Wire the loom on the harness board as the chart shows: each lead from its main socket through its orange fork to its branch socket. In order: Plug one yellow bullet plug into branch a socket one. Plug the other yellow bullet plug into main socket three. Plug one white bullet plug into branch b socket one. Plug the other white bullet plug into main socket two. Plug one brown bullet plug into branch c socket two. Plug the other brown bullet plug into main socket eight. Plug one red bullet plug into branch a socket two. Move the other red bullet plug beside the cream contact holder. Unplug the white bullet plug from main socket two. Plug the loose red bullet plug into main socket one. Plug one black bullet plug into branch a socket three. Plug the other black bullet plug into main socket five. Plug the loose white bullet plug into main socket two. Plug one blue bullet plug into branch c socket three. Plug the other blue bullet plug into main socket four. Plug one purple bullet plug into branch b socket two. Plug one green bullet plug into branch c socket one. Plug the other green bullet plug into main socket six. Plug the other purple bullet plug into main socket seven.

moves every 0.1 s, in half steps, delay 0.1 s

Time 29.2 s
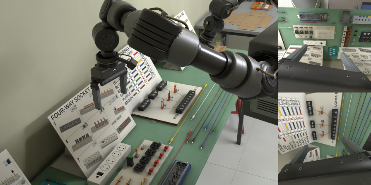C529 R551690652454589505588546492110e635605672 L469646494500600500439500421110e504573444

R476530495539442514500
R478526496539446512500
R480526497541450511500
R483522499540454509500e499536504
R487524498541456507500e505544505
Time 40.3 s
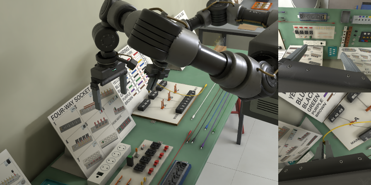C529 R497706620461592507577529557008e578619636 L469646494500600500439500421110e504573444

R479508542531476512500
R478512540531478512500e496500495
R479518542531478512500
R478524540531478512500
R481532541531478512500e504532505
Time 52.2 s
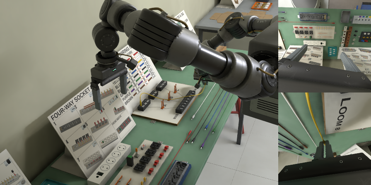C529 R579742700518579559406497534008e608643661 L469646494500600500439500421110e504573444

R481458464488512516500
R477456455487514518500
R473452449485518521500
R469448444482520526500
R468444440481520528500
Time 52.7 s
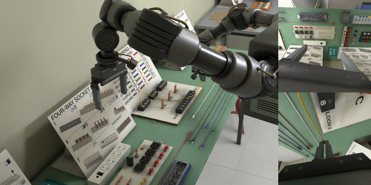C529 R572730688510588547413485547008e613633665 L469646494500600500439500421110e504573444

R468438440481520526500e521446515
R468430440481522526500e513436511
R468422440482522526500e512426505
R468414440482520526500e521434507
R470410440481520526500e529444508
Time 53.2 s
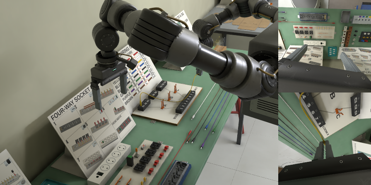C529 R564711672495595532428474565008e618618668 L469646494500600500439500421110e504573444

R471408442481520526500e531448508
R471412442481520526500e525438501
R471414442482520526500e522440498
R470420440483520528500e525454499
R470424440481520528500e525468501
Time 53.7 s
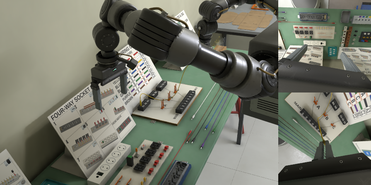C529 R557689657477595519448471580008e624604669 L469646494500600500439500421110e504573444

R473432441481520528500e523476502
R473438441481520526500e519480501
R472444439481520526500
R470446438481520528500
R468452432481520528500
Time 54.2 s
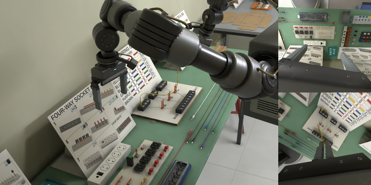C529 R549673642456589510471475593008e628599669 L469646494500600500439500421110e504573444

R467458428481520528500
R466464424481522528500
R465470421481522528500
R464476419483520528500e447486476
R464480419482518526500e439484468
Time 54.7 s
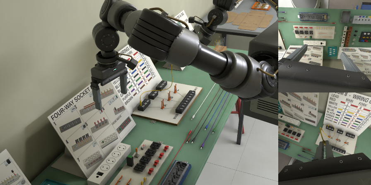C529 R540664622437577507494487599008e620596665 L469646494500600500439500421110e504573444

R466484426486516523500
R471488434487514520500
R476492446488512518500
R482494459491510513500
R487496470495508510500
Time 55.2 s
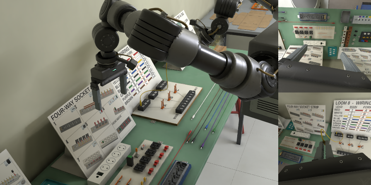C529 R533661606425566507508498600008e605593656 L469646494500600500439500421110e504573444

R493496481496504507500
R497498490
hold
R500500500
hold
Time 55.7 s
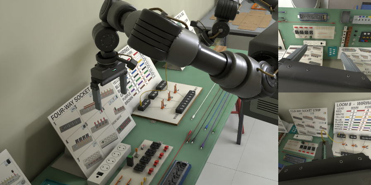C529 R532661604423564507510500600008e602593653 L469646494500600500439500421110e504573444

hold
hold
hold
R502506501
R503514503
R504524505
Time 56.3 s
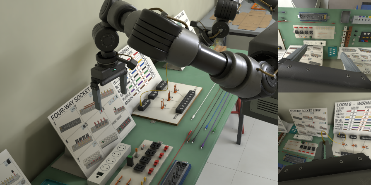C529 R532661604423564507509500600008e602594654 L469646494500600500439500421110e504573444

R504532507
R504542505
R503550503500502500500
R500552500e486542502
R497550497
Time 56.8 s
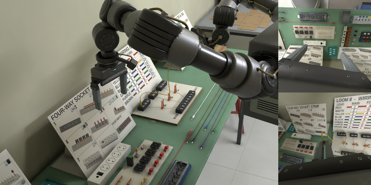C529 R533672605424564508510500599008e600604655 L469646494500600500439500421110e504573444

R496550493
R498548492
R498542494
R499534496
R499524496
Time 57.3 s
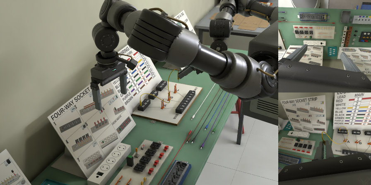C529 R532684603424564508510500599008e597616656 L469646494500600500439500421110e504573444

R499516498
hold
hold
hold
hold
hold
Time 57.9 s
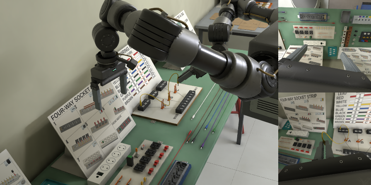C529 R532686603424564508510500599008e597618656 L469646494500600500439500421110e504573444

R494508500
R487518499500504500500
R477534500500508500500
R469548501500512500500
R459564503500516500500e469552473
R453574511500520500500e471556471
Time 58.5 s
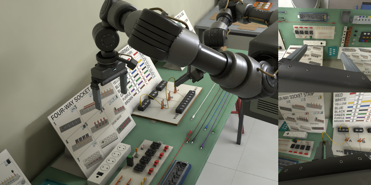C529 R526694603424564512517500599008e592627652 L469646494500600500439500421110e504573444

R458576527500522500500
R468568542500524500500
R487556564500524500500
R504544580501522502500
R525530593501518502500e545500539
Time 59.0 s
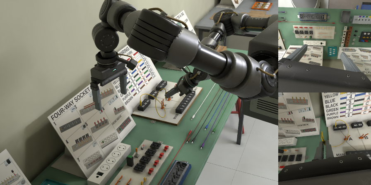C529 R518711613429564528536500593008e593639651 L469646494500600500439500421110e504573444

R540522595500512500500
R553516591500506500500
R562520580
R565524569
R562532557e586522540
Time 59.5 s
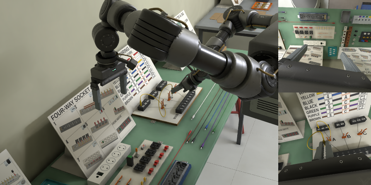C529 R530718636431564533543500590008e611636664 L469646494500600500439500421110e504573444

R548540538e581548529
R538546524e563554515
R523542514e541546505
R512538507e527544499
R502532501e511534495
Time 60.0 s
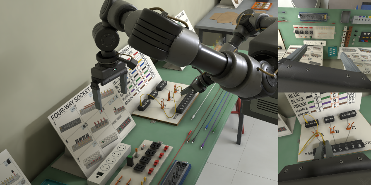C529 R540728644431564533543500590008e625647668 L469646494500600500439500421110e504573444

R500528500
R500522500
R502518499
R502516499500502500500
R500514500
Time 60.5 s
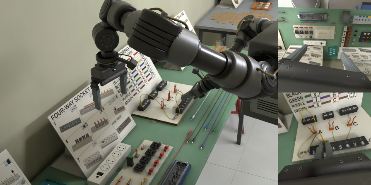C529 R541734644431564533543500590008e625652667 L469646494500600500439500421110e504573444

R499510498
R500508500
R500508500
R500508500
hold
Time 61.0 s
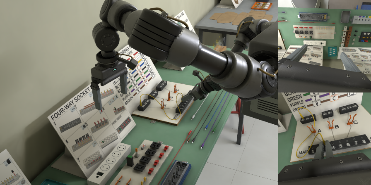C529 R541736644431564534544500590008e624653666 L469646494500600500439500421110e504573444

hold
hold
hold
R500510500
R500516500499500498500e507518496
R502520499e512522497
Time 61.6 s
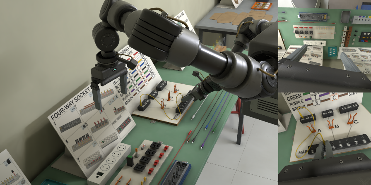C529 R541737644431563534544500590008e625654666 L469646494500600500439500421110e504573444

R504524499497498497500e512520497
R504528499496498495500e505516496
R502524499
hold
R502520499
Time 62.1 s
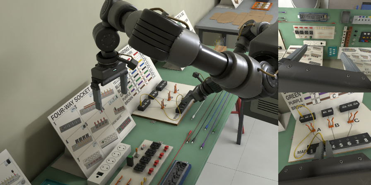C529 R541739644430563534544500590008e626657665 L469646494500600500439500421110e504573444

hold
hold
R502510499499498496500
R500502500499498498510
R500500500499500498507
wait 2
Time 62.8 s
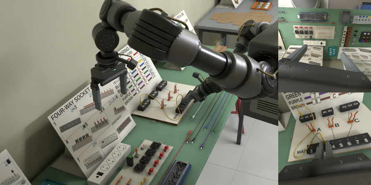C529 R541739644431564534544500590018e626657665 L469646494500600500439500421110e504573444

R502498499
R506496498
R510490497 L501500502
R513480494
R516468491
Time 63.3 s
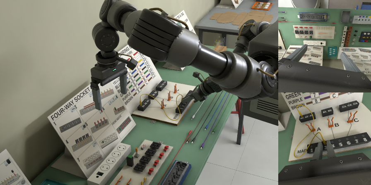C529 R542737644431564534544500590015e628655666 L469646494500600500439500421110e504573444

R521456488498500499500
R523450487496502499500 L499500498
R523450485493506498500
R521456486488510495500
R517464487484514494500
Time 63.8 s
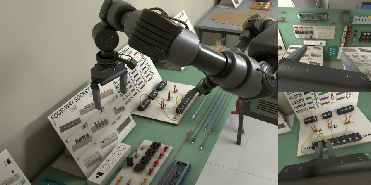C529 R548726640433566533546503589015e632650670 L469646494500600500439500421110e504573444

R512474490481518493500
R508492491477522492500
R507502494474526489500
R504512493471528487500
R504512493471528487500
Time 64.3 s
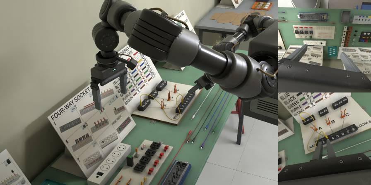C529 R550722638443576530562516577015e625647668 L469646494500600500439500421110e504573444

R504514491471528487500
R503512489472526489500
R505512490472526489500
R505510488472526489500
R503510489472526489500e489492497
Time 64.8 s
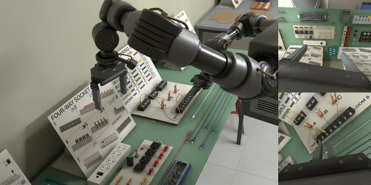C529 R551725635457588521580526555015e620646666 L469646494500600500439500421110e504573444

R503510489472526489500e491490498
R503510489470526490500e498496499
R502510487470526490500e502504499
R503510489470526490500
R503508489472526489500
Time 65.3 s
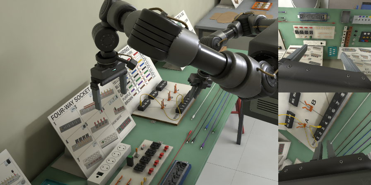C529 R552728632469595506592529527015e619646666 L469646494500600500439500421110e504573444

R503508489472526489500
R502508487472524489500
R502508487472526489500
R502508487472526489500
R502506487473526491500
